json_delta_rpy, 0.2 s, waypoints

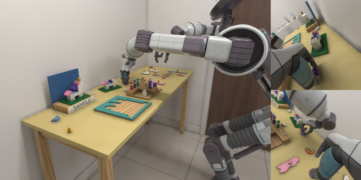R 637 -210 176, 0 1 -100, 94 33 0, 27, tips 21 25 154, 22 90 155, 9 55 93. L 857 0 24, 0 1 -100, 9 -100 -1, 12, tips 21 -36 153, 23 -82 154, 8 -53 88. Base. Camera 91 1189 461, 46 -82 -34, -87 -49 -1

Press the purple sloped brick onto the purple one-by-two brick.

{"right": {"position": {"x": -0.1, "y": 0.0, "z": 0.1}, "thumb": {"thumb_x": 0.1, "thumb_y": 0.1, "thumb_z": 0.0}, "index": {"index_x": 0.3, "index_y": 0.1, "index_z": 0.3}, "middle": {"middle_x": 0.0, "middle_y": 0.1, "middle_z": 0.3}}, "left": {"position": {"x": 1.8, "y": 5.2, "z": 32.4}, "rotation": {"roll": 0.0, "pitch": 0.0, "yaw": -3.5}, "grip": 0.00, "thumb": {"thumb_x": 1.2, "thumb_y": -12.9, "thumb_z": -3.5}, "index": {"index_x": 1.6, "index_y": 12.5, "index_z": -3.3}, "middle": {"middle_x": 0.6, "middle_y": 0.1, "middle_z": -4.0}}, "base": {"forward": 0.1, "left": -0.1, "turn_left": 0.0}}
